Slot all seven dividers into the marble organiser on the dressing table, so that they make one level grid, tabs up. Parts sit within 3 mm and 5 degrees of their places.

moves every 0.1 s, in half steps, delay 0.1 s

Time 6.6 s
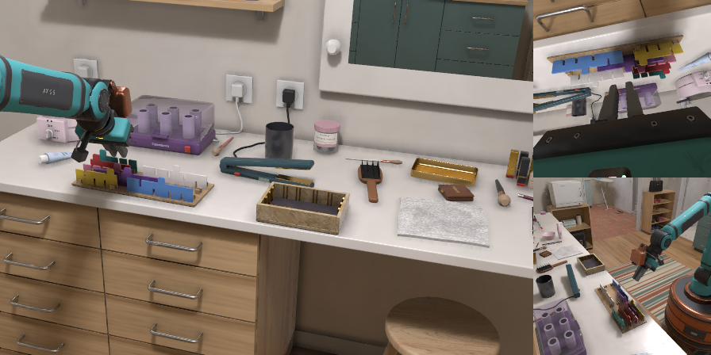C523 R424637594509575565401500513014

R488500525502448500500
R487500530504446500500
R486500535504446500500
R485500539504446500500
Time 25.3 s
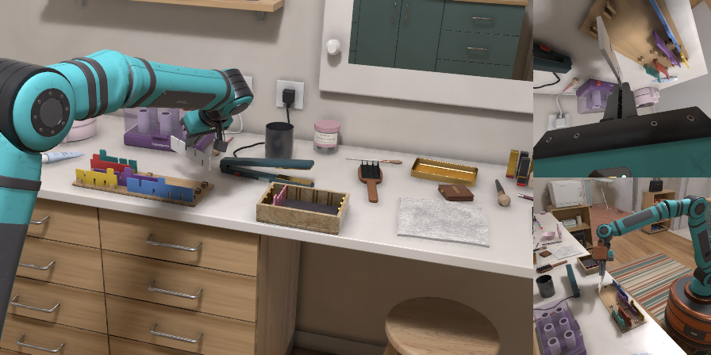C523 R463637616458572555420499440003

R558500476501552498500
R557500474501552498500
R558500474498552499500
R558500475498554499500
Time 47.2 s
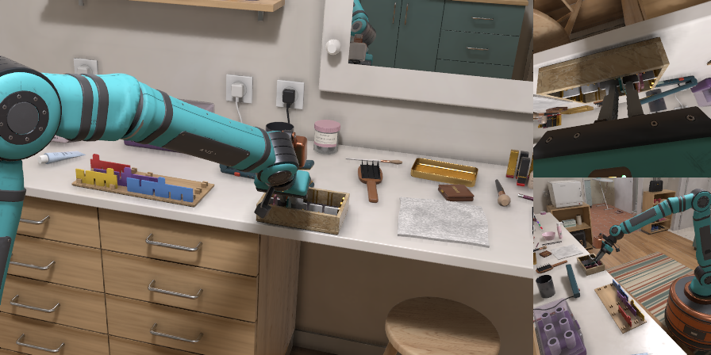C523 R522653578518571568404499527014

R475444509499484498500
R462454514500474500500
R443474520500464500500
R428488525500454500500
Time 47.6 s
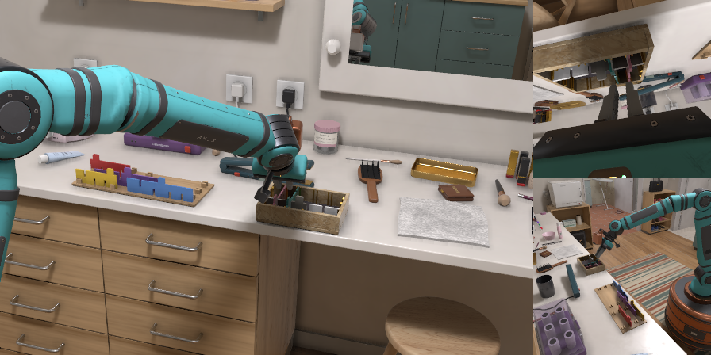C523 R518645579510571569401499515014

R410496532500450500500
R395498538500446500500
R377500542500446500500
R363500547500446500500
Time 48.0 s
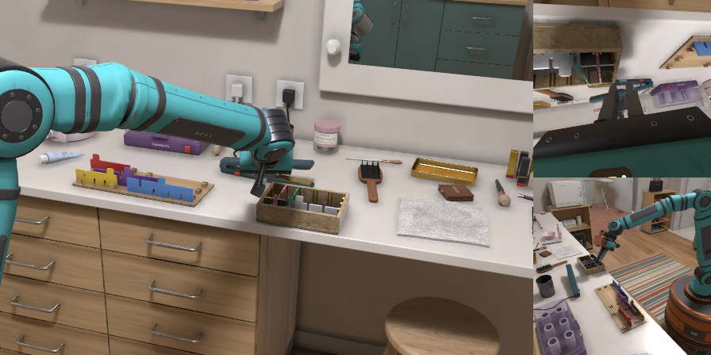C523 R503645585491572569401500487014

R354500550500446502500
R348500553500446502500
R346502554499446502500
R344502554500446500500
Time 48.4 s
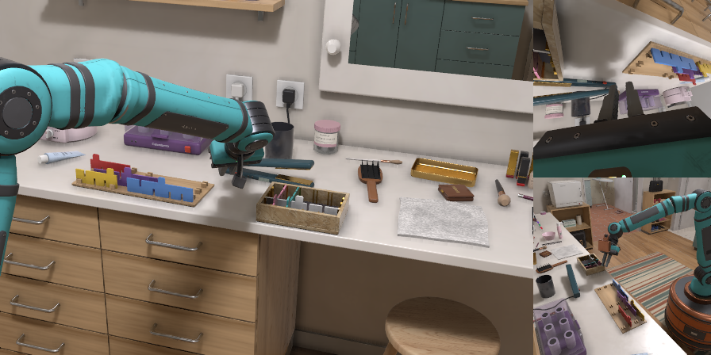C523 R480645593471572563409500459014

R345502553502446501500
R346500551502446501500
R347500550501446503500
R350500548499446502500
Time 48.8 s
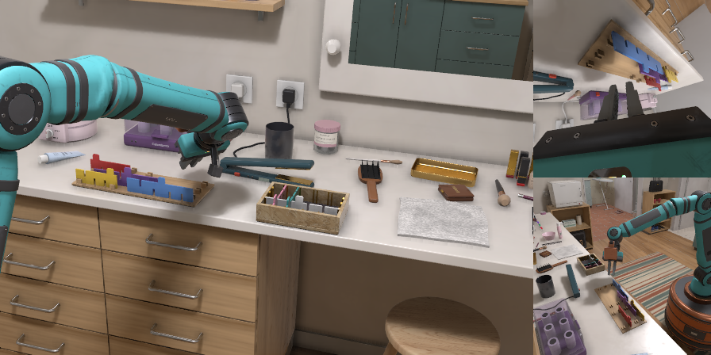C523 R456645602455572553424500435014

R360502546499446502500
R373502539500446500500
R388500533500446500500
R405502526501448502500
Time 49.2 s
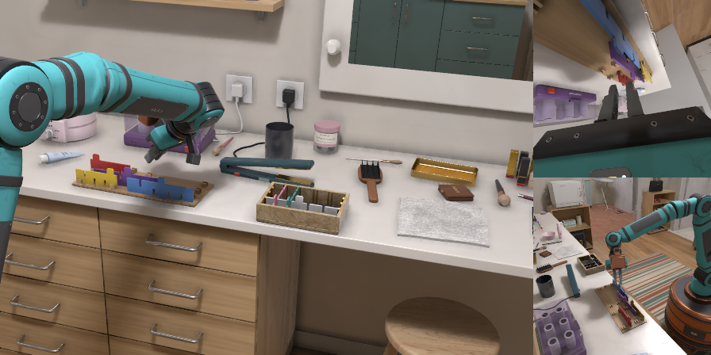C523 R435645609442572537447500415014

R421502521499452503500
R440502514501458502500
R458504510500466500500
R472506504500476500500
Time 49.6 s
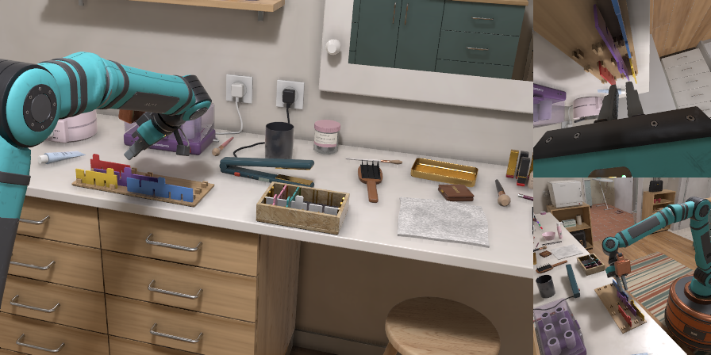C523 R424645612434572522469500405014

R484508503
R494508500
hold
hold
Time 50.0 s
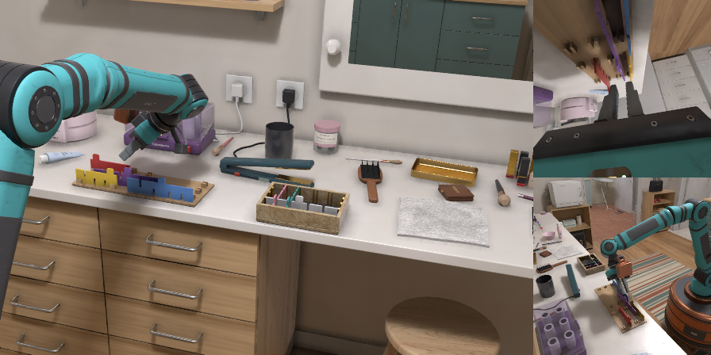C523 R422646612433572518474500403014

R499502498
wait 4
R501500498
hold
hold
R501506496
R503514495
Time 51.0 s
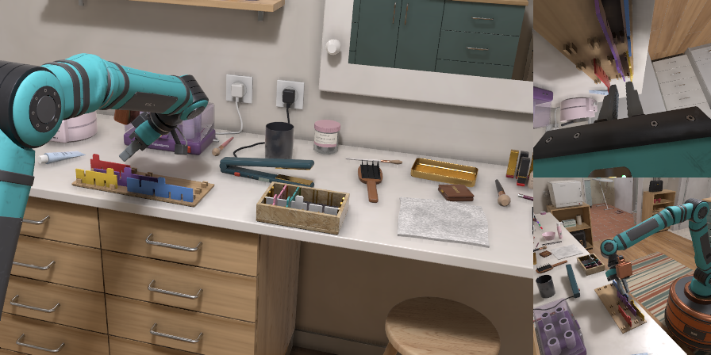C523 R422646612433572518474500403014

R503524495
R503532497
R501538498
R499538498
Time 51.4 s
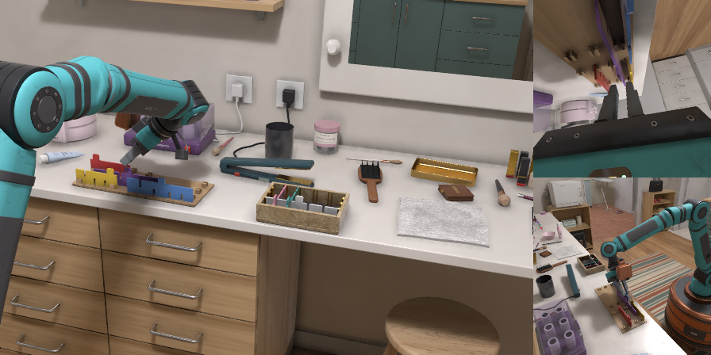C523 R422650612433572518474500403014

R499532498
R499524498
R499516498
hold
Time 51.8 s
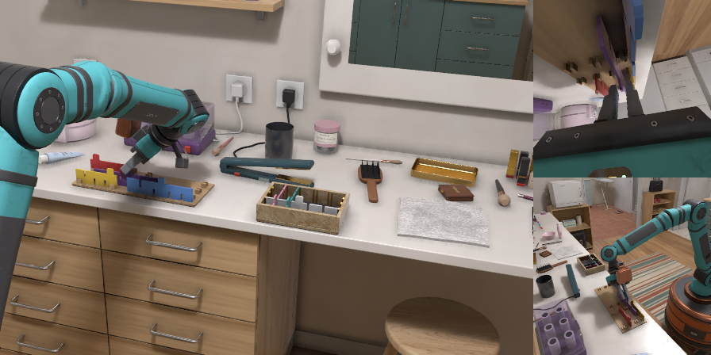C523 R422655612433572518474500403014

hold
hold
R501500498500500500486
hold
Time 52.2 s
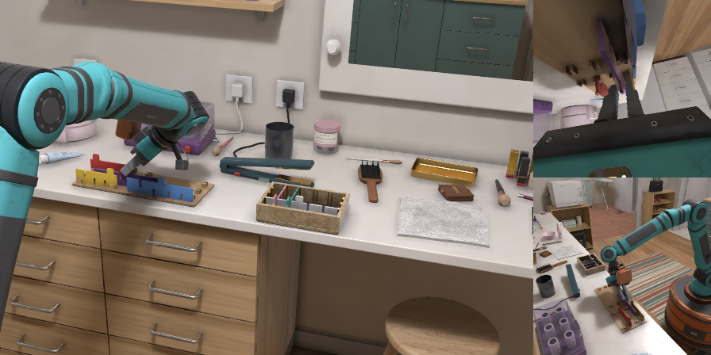C523 R422656612433572518474500403004

hold
hold
R499500498
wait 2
R499490498
R499476498
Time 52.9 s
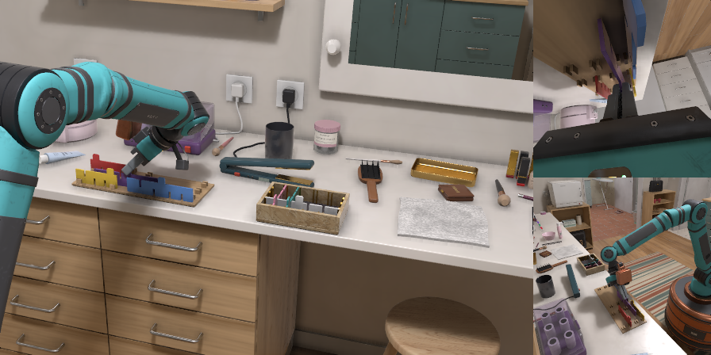C523 R422656612433572518474499403003

R499450498
R499428498
R501416498502504499500
R504418499502508499500
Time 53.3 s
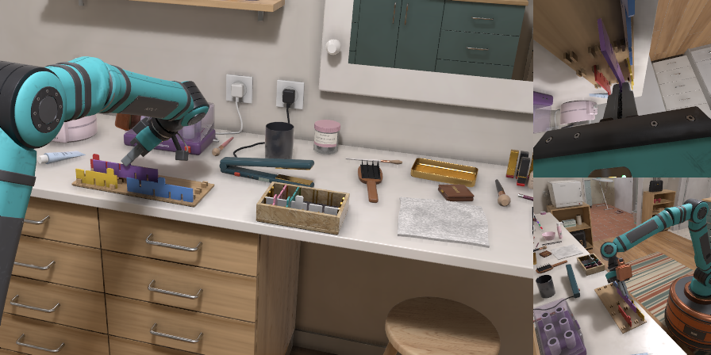C523 R422646612433572518474500403003

R510438499500520500500
R515458500500530500500
R521480500500540500500
R528492501500548500500
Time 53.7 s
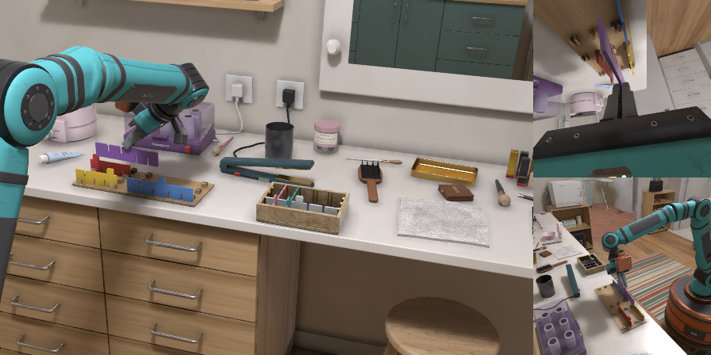C523 R424638612436572527461500408003

R534498499500552500500
R541500497502554499500
R548500495502554499500
R556500493502552499500
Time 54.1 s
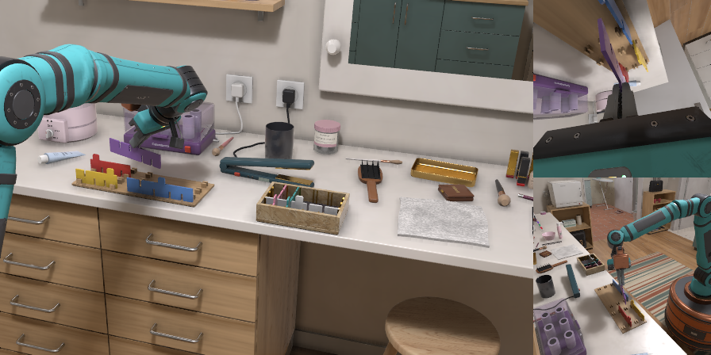C523 R429638612444572542440499420003

R562500491499552498500
R570500489499552499500
R573500488499554499500
R578500485501554498500
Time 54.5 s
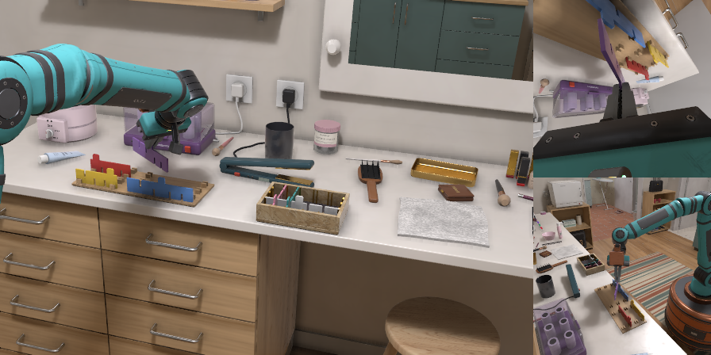C523 R441638611461572557417499444003

R579500484501554498500
R582502482501554498500
R579498483499554497500
R580500482499554497500
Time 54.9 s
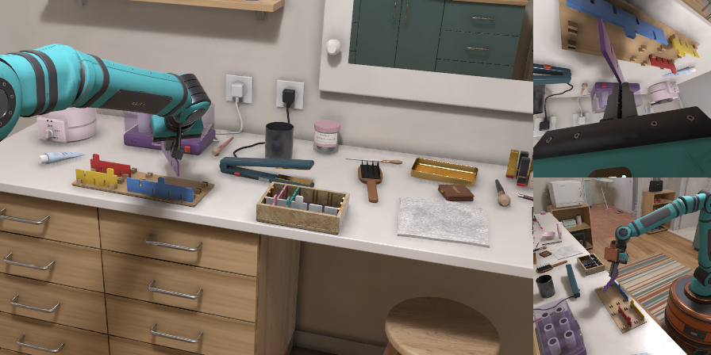C523 R454638609479572566404499470003

R581500483498552499500
R582500482500552500500
R582500480500554500500
R582500481500554498500
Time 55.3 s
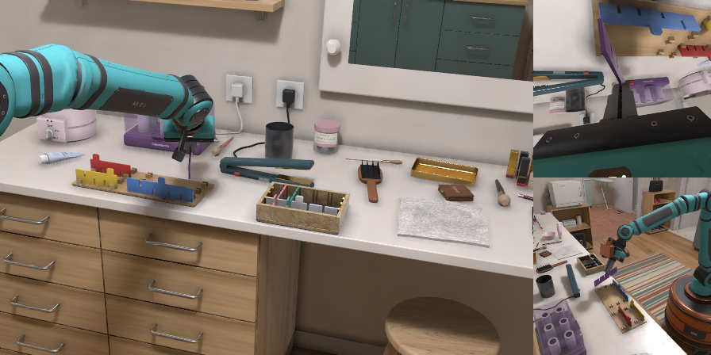C523 R467638606499573568400499499003

R580500479500554498500
R581500481498554498500
R580502479498554498500
R579500479498554498500
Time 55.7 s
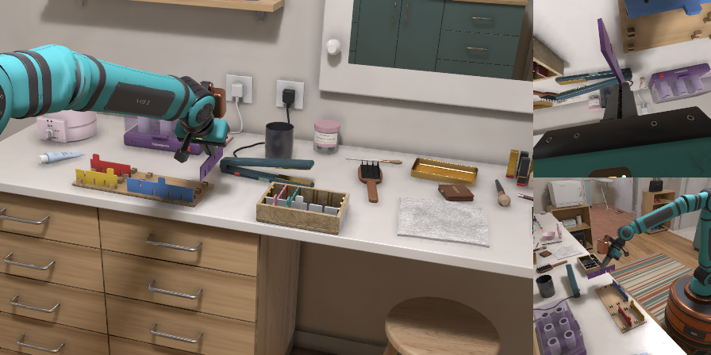C523 R480638603519573565404499528003

R581500478499552498500
R581500476499552498500
R581500476499554498500
R580500475499554498500
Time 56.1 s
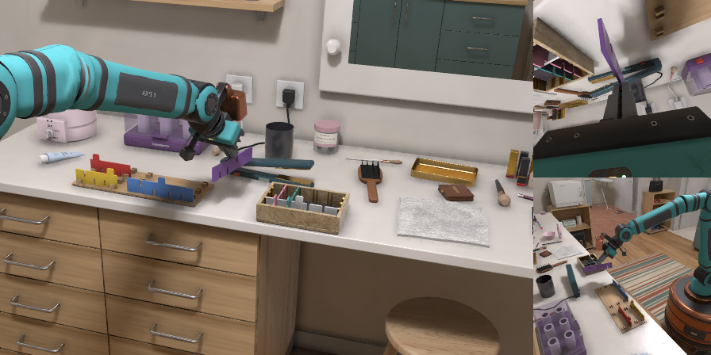C523 R492638600536574557416500554003

R579500475499554498500
R581500474500554500500
R580502473500554500500
R580500473499554499500
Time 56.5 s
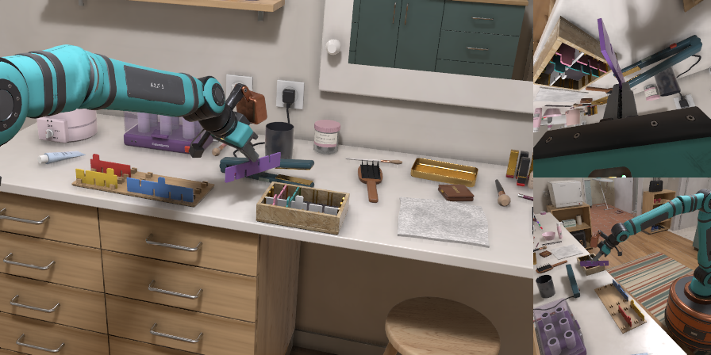C523 R505638596551574544435499576003

R576500473498554499500
R574500473498554499500
R571500474498554499500
R566500474498554499500
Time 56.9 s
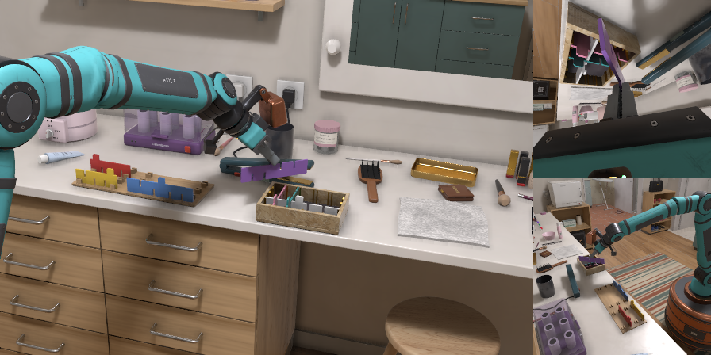C523 R515638592560574530457499590003

R559502475498554499500
R553500476498554499500
R547500480500554500500
R541500479500554500500
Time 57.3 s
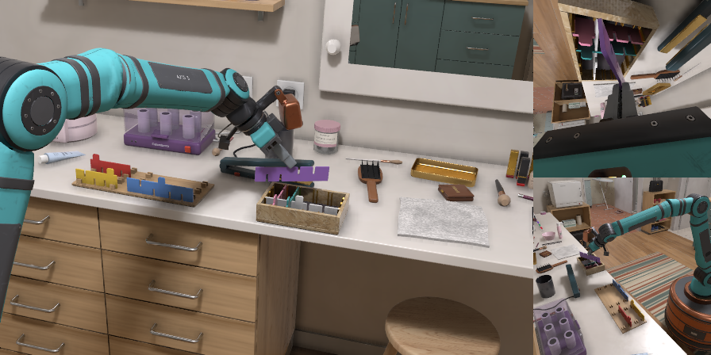C523 R525638589566574510485500599003

R532502482500554500500
R527504483498552500500
R520508485498544500500
R513514489498536500500
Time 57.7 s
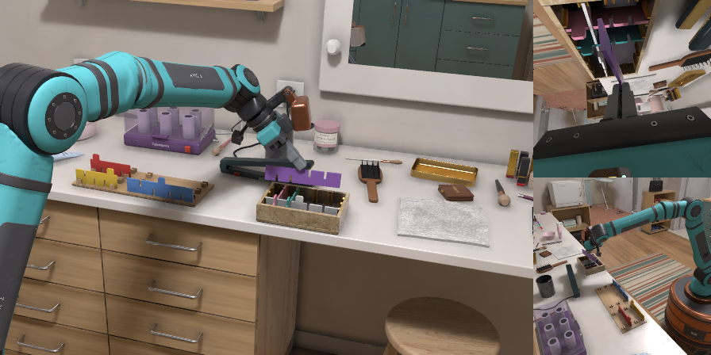C523 R531638586566574489517500599003

R509516490500524500500
R503514495500514500500
R501510498
R499504498
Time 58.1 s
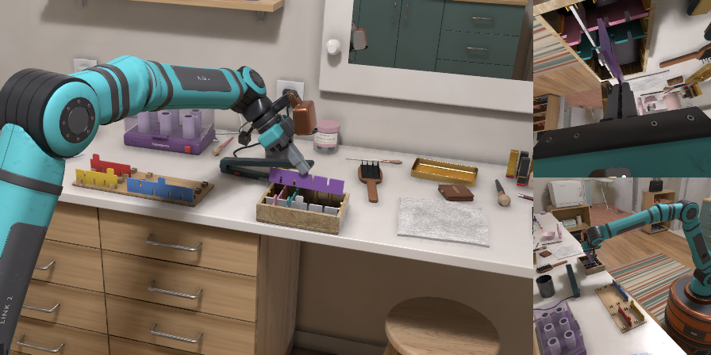C523 R532640585564575482527500596003

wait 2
R498506499
R498512499
R498520499
R498524499
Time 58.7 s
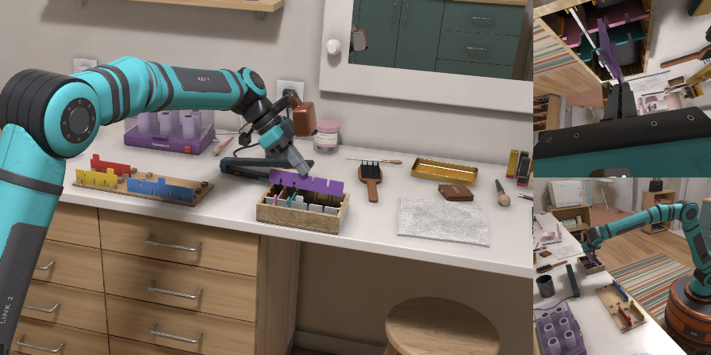C523 R532642585564575482528500596003

R498524501
R498520501
R498516501
R499512498
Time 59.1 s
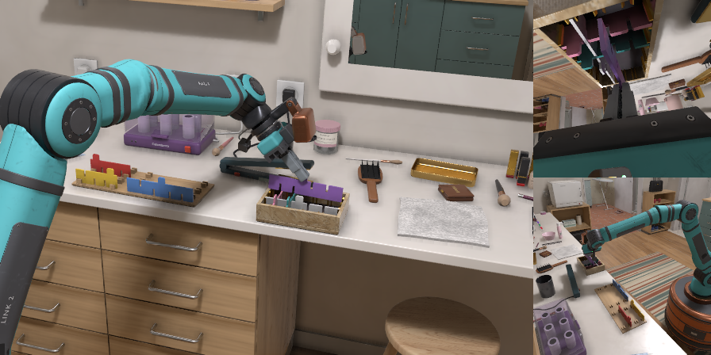C523 R532645585564575482528500596003

R501510498
R503506497
R503506497
R501506498
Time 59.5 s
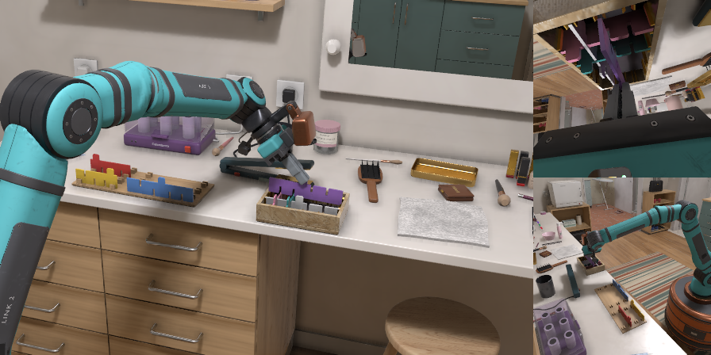C523 R532647585564575482527500596003

R499510498
R499512498
R499512498
hold
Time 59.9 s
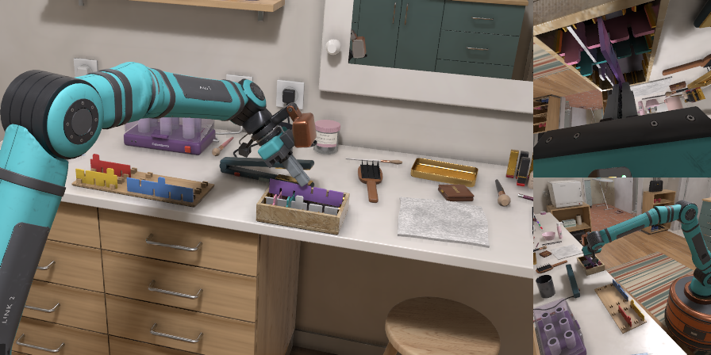C523 R532648585564575482527500596003

hold
hold
hold
R498506499499500498500
R498512499501500496500
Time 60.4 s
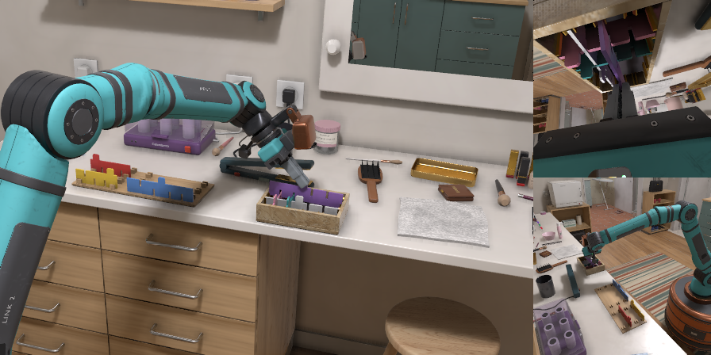C523 R532649585564574482527500596003

R496520499498500494500
R496524499498500494500
R498526499
R498528499
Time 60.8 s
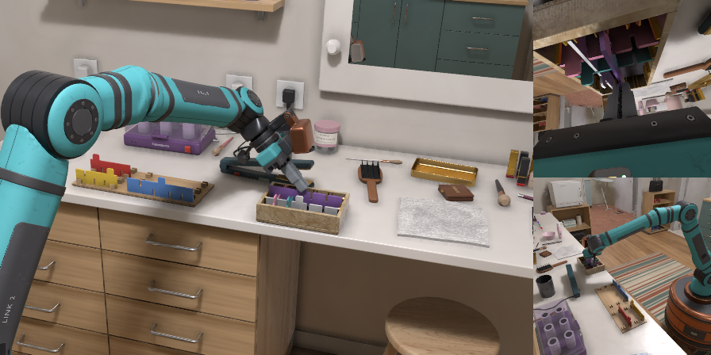C523 R532652585566572481527500596003

R498524499499500498500
R498520499
hold
R499506498500500500511
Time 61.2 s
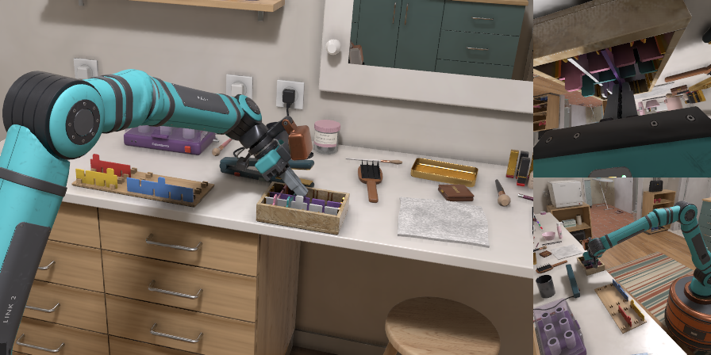C523 R532655585567572481527500596003

hold
hold
hold
hold
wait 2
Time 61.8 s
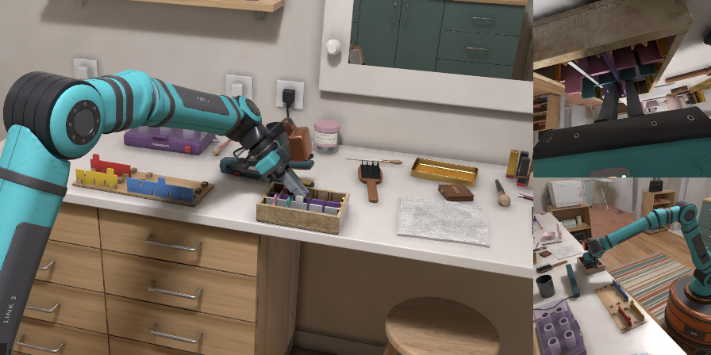C523 R532656585567572481527500596014

R499490498
R499478498
R498458501502496499500
R496444501502490499500
R491444505500480500500
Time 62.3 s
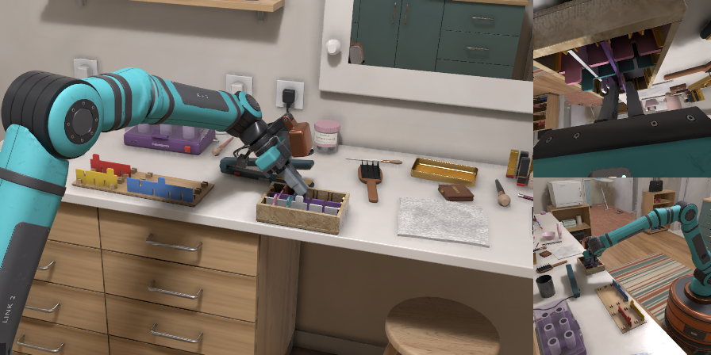C523 R532652585567572482527500596014

R487454506500468500500
R480472511500458500500
R474488511500450500500
R466496515500448500500
